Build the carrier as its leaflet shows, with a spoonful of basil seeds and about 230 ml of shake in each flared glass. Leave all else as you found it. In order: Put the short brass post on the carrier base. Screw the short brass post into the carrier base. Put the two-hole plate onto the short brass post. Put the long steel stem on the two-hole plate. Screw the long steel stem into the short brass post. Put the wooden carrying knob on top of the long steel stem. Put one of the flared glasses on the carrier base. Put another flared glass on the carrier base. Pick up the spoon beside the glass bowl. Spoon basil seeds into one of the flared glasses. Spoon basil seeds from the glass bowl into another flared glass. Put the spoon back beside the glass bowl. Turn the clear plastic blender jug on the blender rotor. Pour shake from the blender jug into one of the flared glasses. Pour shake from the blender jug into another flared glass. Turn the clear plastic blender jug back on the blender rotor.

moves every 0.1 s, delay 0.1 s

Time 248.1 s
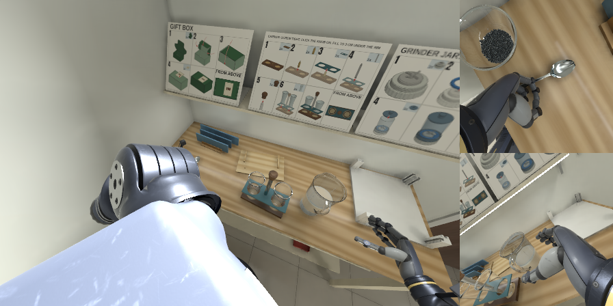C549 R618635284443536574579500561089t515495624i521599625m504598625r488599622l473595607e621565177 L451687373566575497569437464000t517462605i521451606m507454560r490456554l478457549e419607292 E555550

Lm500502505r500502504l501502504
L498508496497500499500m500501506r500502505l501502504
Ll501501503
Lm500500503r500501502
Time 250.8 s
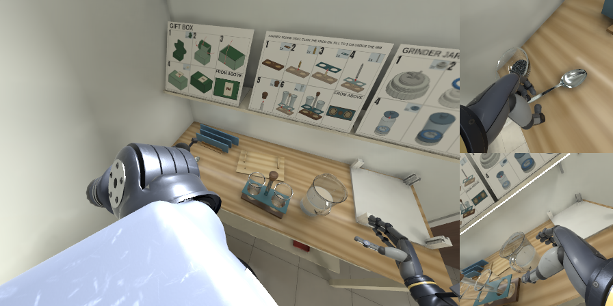C549 R618635284443537574579500561089t515495624i521599625m504598625r488599622l473595607e621565176 L440682374522597488585475454012t517472606i517434608m507456574r490460566l479461559e415600301 E555550

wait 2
L499504501
L498508502500499500500
L498513503500498501500
L497517504i499499500e507505506
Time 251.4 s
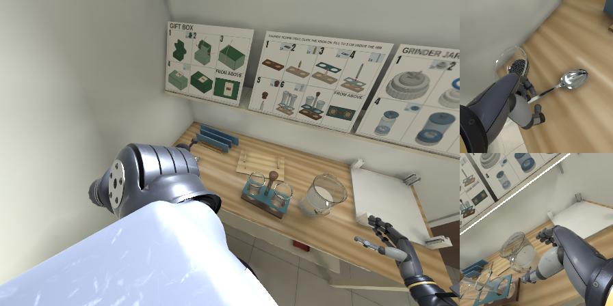C549 R618635284443537574579500561089t515495624i521599625m504598625r488599622l473595607e621565176 L439686374522597488586475455012t517472606i517434608m507456574r490460566l479461559e417602301 E555550

L498516503501499501500e506505506
L499513501
L500510500i500501500
L500507500m499500500
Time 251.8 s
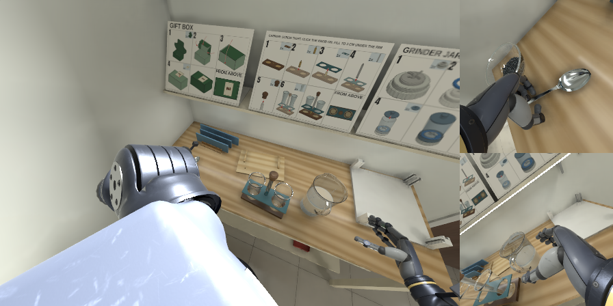C549 R618634284443536574579500561089t515495624i521599625m504598625r488599622l473595607e621565176 L438691376521597490587477456012t517472606i518434607m507456574r490460566l479461559e419603303 E555550

L501506499499500499500i500499501
Lt500495500i500504501
hold
L501506499
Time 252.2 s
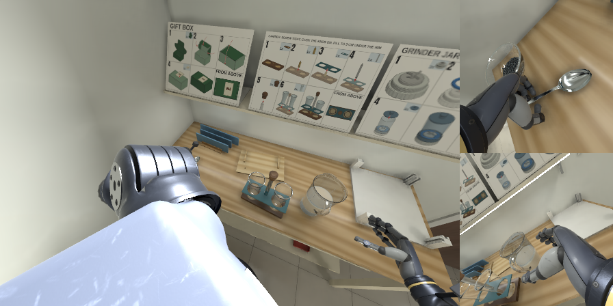C549 R618635284443537574579500561089t515495624i521599625m504598625r488599622l473595607e621565176 L438691376520597490587477456008t517469606i518436607m506456574r490460566l479461559e419603304 E555550

Li500504501
Lt500499500
Lt500499500i500504501
Lt500498500i500504501
Lt500497500
Li500504500
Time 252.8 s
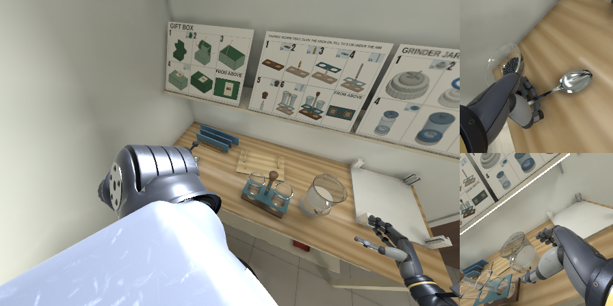C549 R618634284443536574579500561089t515495624i521599625m504598625r488599622l473595607e621565177 L438691376520597490587478456003t517466606i518439608m506456574r490460566l479461559e419603304 E555550

Lt500498500i500504500
Lt500498500i500504500
Li500504500
Lt500498500i500504501
Lt500502500
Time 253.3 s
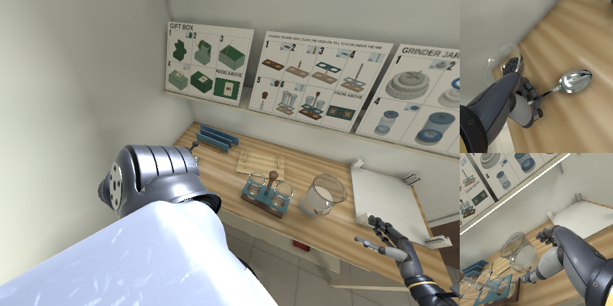C549 R618634284443537574579500561089t515495624i521599625m504598625r488599622l473595607e621565177 L438691376520597490587478456000t517463607i518441608m506456574r490460566l479461559e419603304 E555550

Lt500501499i500501499m500500499r500500499
Lt501498498i501502498m500500497r500500497l500500498
hold
Li501503499m500500497r500500497l501500497
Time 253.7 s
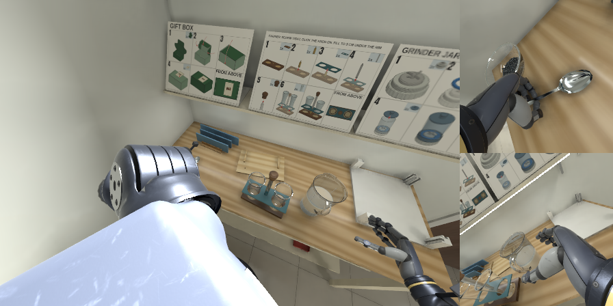C549 R618634284443537574579500561089t515495624i521599625m504598625r488599622l473595607e621565176 L438691376520597490587477456000t517464606i519443606m506456572r490460565l479461558e419603304 E555550

Lm500500497r500500497
Lm500500497r500500497l501499498
Li500502500m500500497r500500497l500500498
L502504499m500500497r500500497l500500498
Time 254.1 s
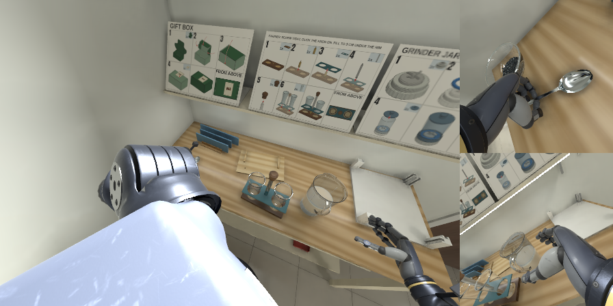C549 R618634284443537574579500561089t515495624i521599625m504598625r488599622l473595607e621565177 L438691376520597490587477456000t518463606i519443606m506456569r490460561l479460555e419604304 E555550

L501501499m500500497l500500498
L501499499r500499498
L501497500t500498499m500499498l500499499
L500496500i500502500
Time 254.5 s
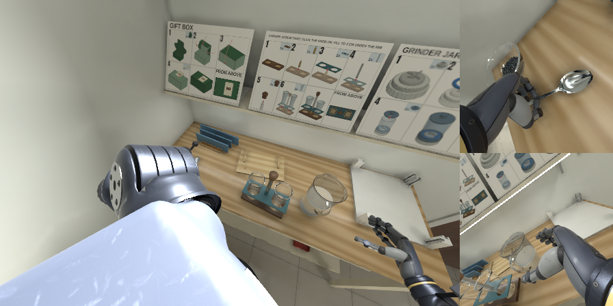C549 R618634284443537574579500561089t515495624i521599625m504598625r488599622l473595607e621565176 L439690375521597489586476456000t518463605i519444606m506456566r490459559l479460553e419603303 E555550

R500500500 L499497499t500497499r499499499l500499499
L499497499
L500494500i500502499r500499499
L500491500i500503499
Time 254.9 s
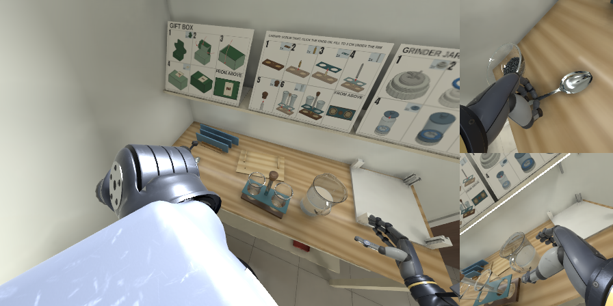C549 R618634284443537574579500561089t515495624i521599625m504598625r488599622l473595607e621565176 L438689375522597489586476456000t517463606i519444607m506455564r490458558l478459552e418602303 E555550

L500491500
L500493500
L500496500t501496498
R500500499
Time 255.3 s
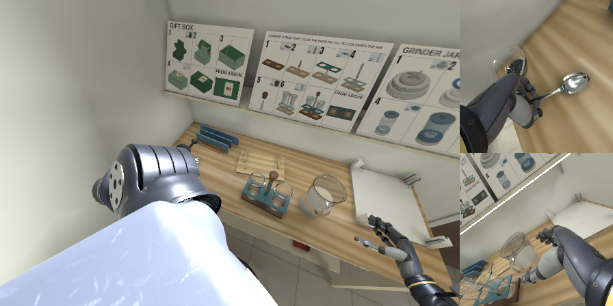C549 R618634284443537574579500561089t515495624i521599625m504598625r488599622l473595607e621565176 L438686375522597489586476456000t517463606i519444607m506455564r490458557l478459552e417601302 E555550

hold
hold
Lt501491495i501507496m500500501r500500501l500500501
L501500500t501489494i502509495
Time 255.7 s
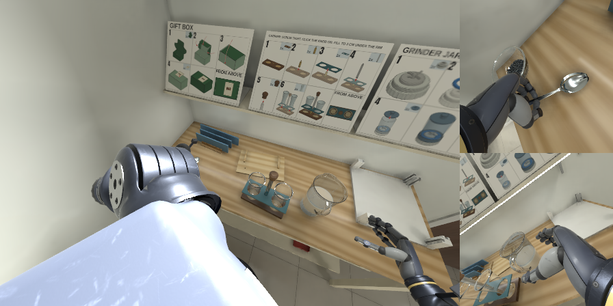C549 R618634284443537574579500561089t515495624i521599625m504598625r488599622l473595607e621565176 L439686375522597489586476456000t517463606i519444607m506455564r490458557l478459552e417601302 E555550

Lt501488494i502510495m500501502r500500502
L500499500t502488493l501500501
L501492499t501488493i501509496
L503484498t502487492
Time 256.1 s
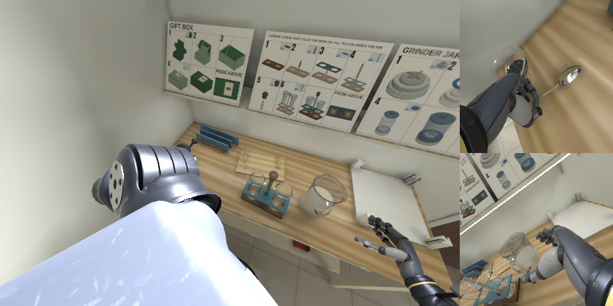C549 R618634284443537574579500561089t515495624i521599625m504598625r488599622l473595607e621565176 L439685375522597489586476456000t518460606i520447605m506456566r490458559l478459553e417601302 E555550

L504480497i501510495
L503482497t502485491i501511494r500500499
L502489498
L501496499t503485490i502512493m500499499
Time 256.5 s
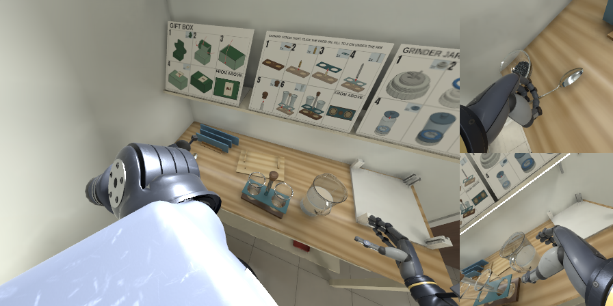C549 R618634284443537574579500561089t515495624i521599625m504598625r488599622l473595607e621565176 L440677374521597489586476456000t517460606i519447606m506456566r490458559l479459553e414599301 E555550

hold
Lt503484489i503514492l500500499
hold
Lt503483488i503514491m500500499r499499499
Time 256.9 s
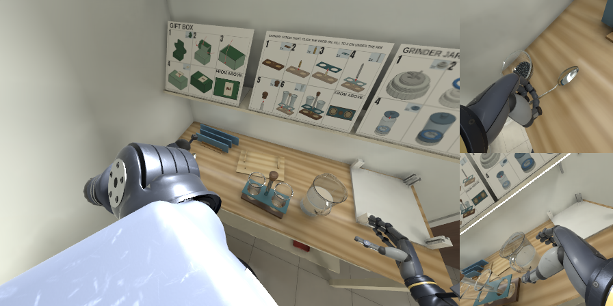C549 R618634284443537574579500561089t515495624i521599625m504598625r488599622l473595607e621565176 L440677374522597489586476456000t517460606i519447607m506455565r490458559l479459553e414599301 E555550

Lt503482487i503515490
L500499500500498499500
L499498500501497497500t503481486i503516489r500500499l500500499e498498498
L498497499501495495500
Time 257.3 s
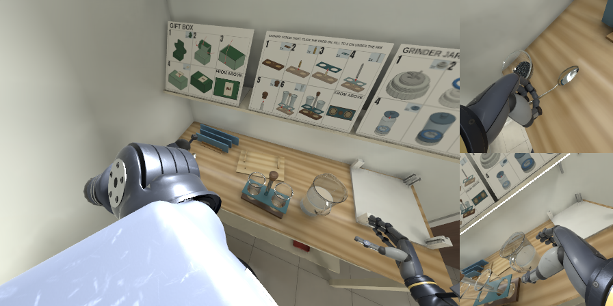C549 R618634284443537574579500561089t515495624i521599625m504598625r488599622l473595607e621565176 L440677374523597489587475457000t518460606i520447607m506455565r490457558l478459553e414598301 E555550

L497497499501492493500t503480485i503517488m500500499r500500499
L497496498501489490500
L496494498501488488500t504479484i504518487r500499499l500499499
L496494498501487487500
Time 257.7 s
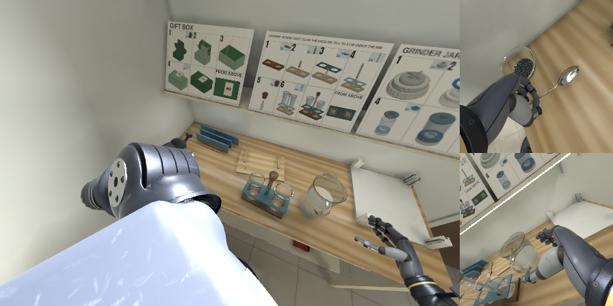C549 R618635284443537574579500561089t515495624i521599625m504598625r488599622l473595607e621565176 L440675374536593495588464468000t518459606i520447607m506455564r490458557l478459552e414600296 E555550

L495494498501486486500
L495495497501486486500
L496495497501487487500
L496495497501487488500
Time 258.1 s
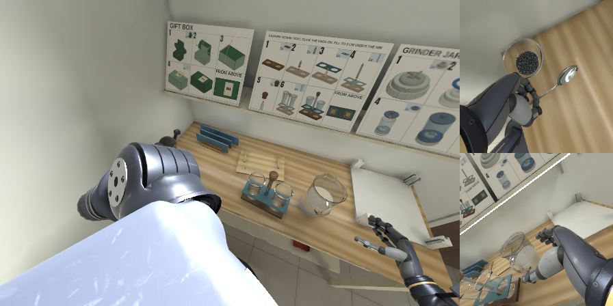C549 R618635284443537574579500561089t515495624i521599625m504598625r488599622l473595607e621565176 L438672373556583507583445487000t518459606i519447607m506455564r490457556l478458551e414602289 E555550

L497495498501487488500
L497495498501487488500
L497495497502487487500e503504487
L497495497502486487500
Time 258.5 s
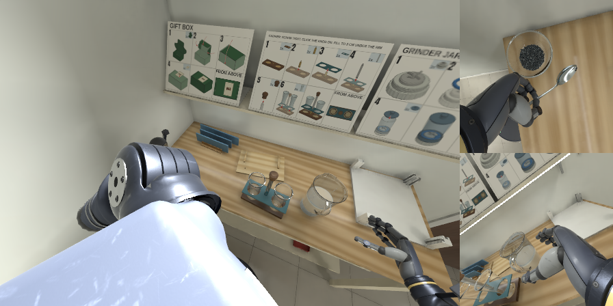C549 R618635284443537574579500561089t515495624i521599625m504598625r488599622l473595607e621565176 L438670373566573518574433500000t518459606i519447607m506455564r490457556l478458551e416605284 E555550

L496495497501486487500
L497494497501487487500
L498495497501488488500
L498496497501487488500
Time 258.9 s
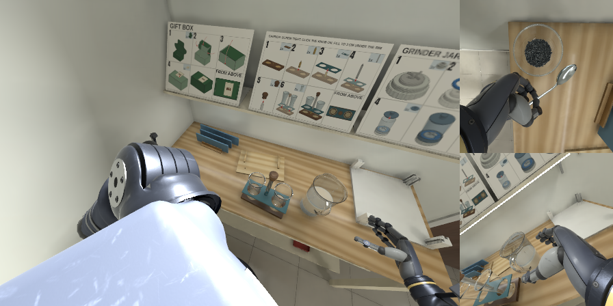C549 R618635284443537574579500561089t515495624i521599625m504598625r488599622l473595607e621565176 L437667372574559534558420512000t518459606i519447607m506455564r490457556l478458551e419608278 E555550

L497496497501487487500
L497495497502486486500
L498495497502486487500
L499495497501487488500
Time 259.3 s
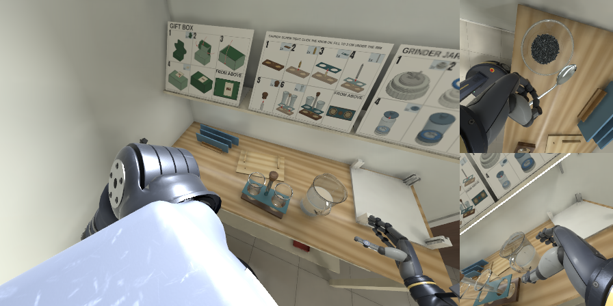C549 R618635284443537574579500561089t515495624i521599625m504598625r488599622l473595607e621565176 L436665372575543550538410520000t518459606i519447607m506455564r490457556l478458551e423611273 E555550

L499495498501488488500
L498495498501487487500
L498495497502487487500
L499495497502487487500
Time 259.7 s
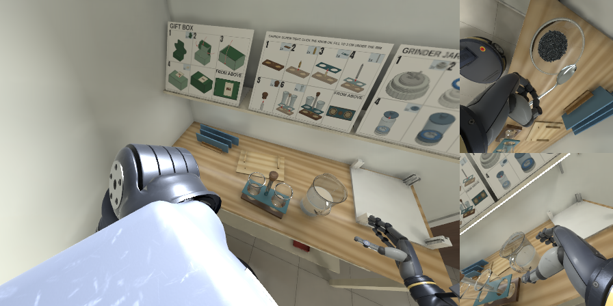C549 R618635284443537574579500561089t515495624i521599625m504598625r488599622l473595607e621565176 L435662371570528565516404524000t518459606i519447607m506455564r490457556l478458551e428614268 E555550

L499495497501486487500
L499495497501486487500
L500495498501487488500
L500496498501490490500
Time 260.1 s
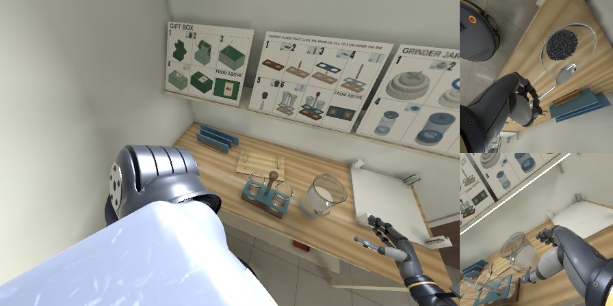C549 R618635284443537574579500561089t515495624i521599625m504598625r488599622l473595607e621565176 L434659371559514579492403523000t518459606i519447607m506455564r490457556l478458551e434617264 E555550

L500497498501492492500
L499498499501494494500
L500499500501497497500
L500499500500499499500
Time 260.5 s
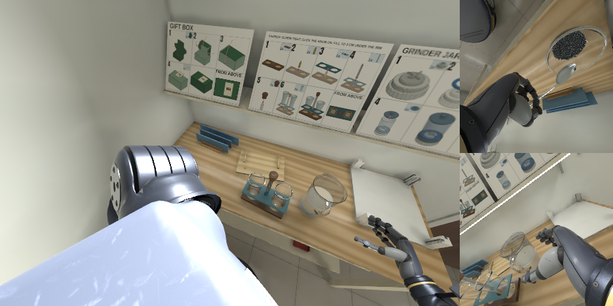C549 R618635284443537574579500561089t515495624i521599625m504598625r488599622l473595607e621565176 L434658371551507585479404521000t518459606i519447607m506455564r490457556l478458551e437619262 E555550

hold
hold
hold
hold
L500502501501499497500
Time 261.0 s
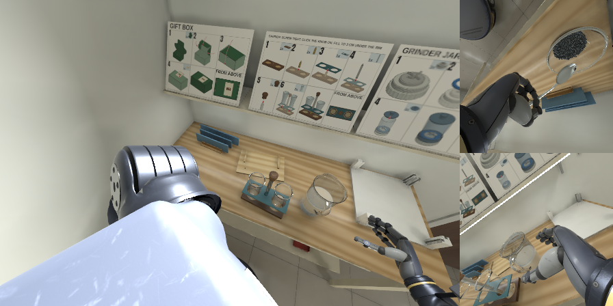C549 R618635284443537574579500561089t515495624i521599625m504598625r488599622l473595607e621565176 L434658371551507586479405521000t518459606i519447607m506455564r490457556l478458551e437619262 E555550

L500504503503497494500
L500506504504496490500
L501508505504496487500
L501509506505495485500
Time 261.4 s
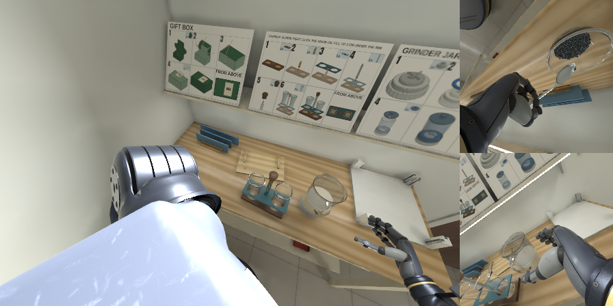C549 R618635284443537574579500561089t515495624i521599625m504598625r488599622l473595607e621565176 L434660373546494588462408514000t518459606i519447607m506455564r490457556l478458551e440621264 E555550

L501510507506495485500
L501512505506494486500
L501512503506493489500
L502513501506493492500
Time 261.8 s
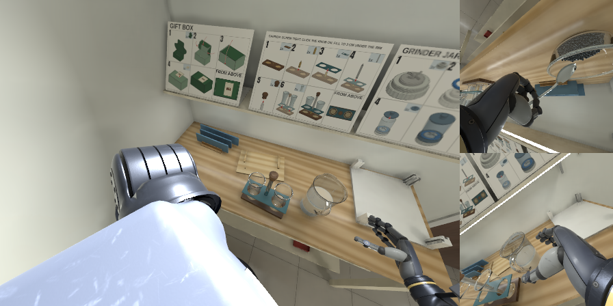C549 R618635284443537574579500561089t515495624i521599625m504598625r488599622l473595607e621565176 L434664375537479591446416503000t518459606i519447607m506455564r490457556l478458551e446625269 E555550

L501513499506494495500
L500512498504493497500
L498511497503493499500
L495509495502493501500
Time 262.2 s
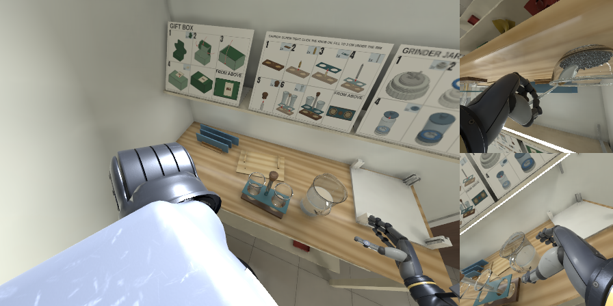C549 R618635284443537574579500561089t515495624i521599625m504598625r488599622l473595607e621565176 L433669374526471592442419491000t518459606i519447607m506455564r490457556l478458551e452627271 E555550

L493506494501492503500
L492504493500493504500
L492504492499494505500
L491504493498494507500
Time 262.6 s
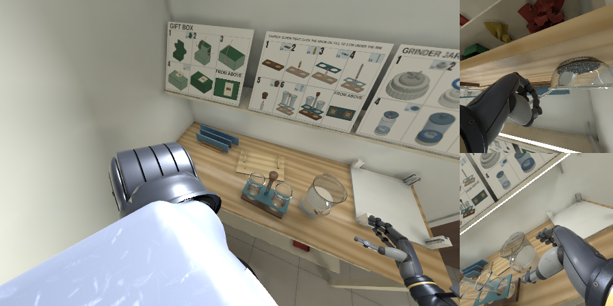C549 R618635284443537574579500561089t515495624i521599625m504598625r488599622l473595607e621565176 L429671372519472594448416485000t518459606i519447607m506455564r490457556l478458551e455627267 E555550

L491504493497495508500
L492503495495498510500e494497487
L495503496493501511500e483493485
L497502498491503512500e476489485
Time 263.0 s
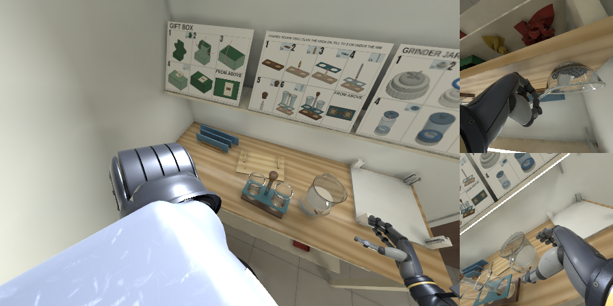C549 R618635284443537574579500561089t515495624i521599625m504598625r488599622l473595607e621565176 L426673370519481596462408489000t518459606i519447607m506455564r490457556l478458551e453626262 E555550

L498502499489505512500e470486487
L498501500488506512500e463482490
L499502500487506513500
L500501501487505513500e471484498
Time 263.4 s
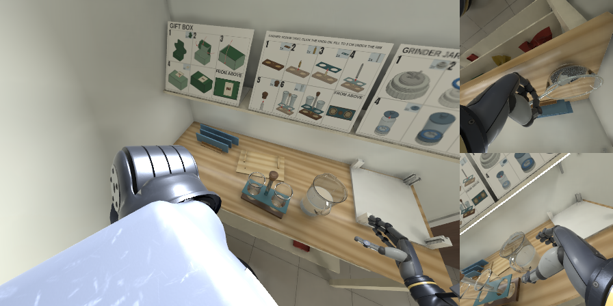C549 R618635284443537574579500561089t515495624i521599625m504598625r488599622l473595607e621565176 L426674369529502596480402508000t518459606i519447607m506455564r490457556l478458551e439619257 E555550

L500499501488505513500
L500498501489505513500
L501498502489504513500
L501498502490504513500
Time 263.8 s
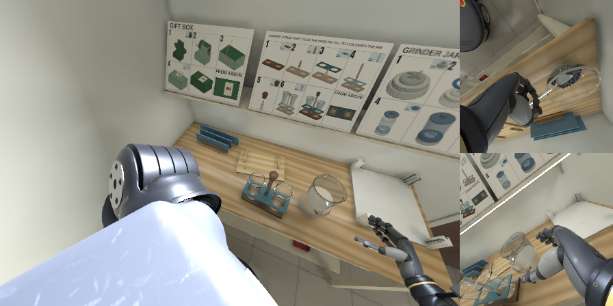C549 R618634284443537574579500561089t515495624i521599625m504598625r488599622l473595607e621565176 L427675370533525591500403526000t518459606i519447607m506455564r490457556l478458551e430614258 E555550

L500498502493505514500
L500500502499507513500
L500501502505509511500
L500502500509509510500
